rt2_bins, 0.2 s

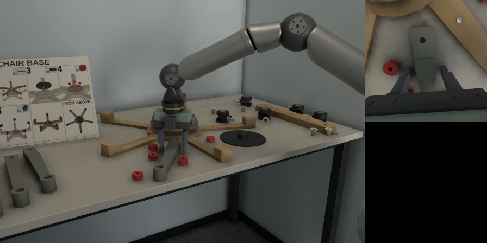R 674 148 19, 0 0 -100, -91 -41 0, 60. Camera 75 974 427, 54 -79 -30, -82 -57 1

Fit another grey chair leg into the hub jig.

0 128 128 125 129 128 128 210
